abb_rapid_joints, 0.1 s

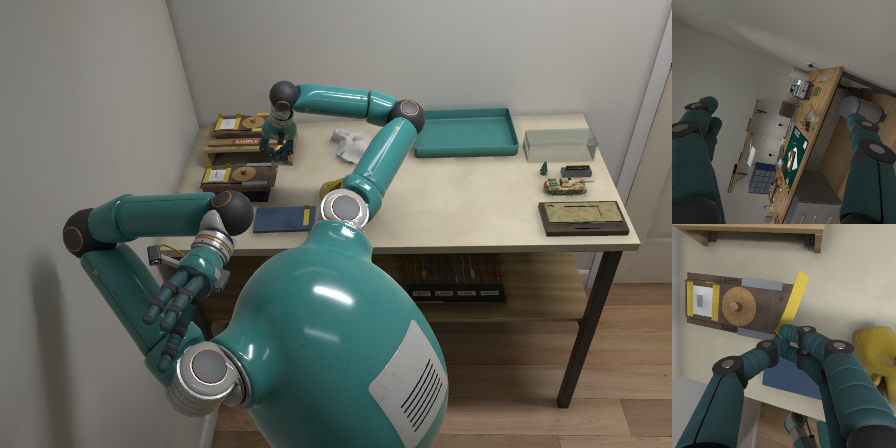R joints 141 120 -96 121 -87 86 -10, 440 -450 155, 35 -10 -93, -74 -64 -20, 0, tips 0 -3 144, 12 3 146, -12 2 146. L joints 145 22 -20 133 -129 -93 -60, 27 301 474, -24 96 -13, 32 -5 -95, 126, tips 0 75 145, 12 -74 147, -12 -74 147. Torso joints 373. Camera -477 577 1131, 43 -60 -68, -85 -53 -7
T_ROB_R: MoveAbsJ [140.6,120.1,-95.8,121.0,-86.9,85.8,-9.6], vmax, fine, tool0;
T_ROB_R: g_MoveTo 0.0;
T_ROB_R: Set_thumb [0.0,-2.6,143.8];
T_ROB_R: Set_index [11.5,3.4,146.0];
T_ROB_R: Set_middle [-11.5,2.1,145.5];
T_ROB_L: MoveAbsJ [145.4,22.1,-20.5,133.0,-128.6,-92.5,-59.9], vmax, fine, tool0;
T_ROB_L: g_MoveTo 126.1;
T_ROB_L: Set_thumb [0.0,75.1,145.4];
T_ROB_L: Set_index [11.5,-74.1,146.5];
T_ROB_L: Set_middle [-11.5,-74.1,146.5];
Set_torso [373.4];

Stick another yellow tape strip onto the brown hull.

T_ROB_R: MoveAbsJ [141.8,119.4,-98.1,120.4,-89.3,85.0,-29.2], vmax, fine, tool0;
T_ROB_R: g_MoveTo 0.3;
T_ROB_R: Set_thumb [0.0,9.0,137.4];
T_ROB_R: Set_index [11.5,-6.7,140.9];
T_ROB_R: Set_middle [-11.5,-7.1,140.8];
T_ROB_L: MoveAbsJ [145.3,22.1,-20.5,133.1,-128.7,-92.5,-60.0], vmax, fine, tool0;
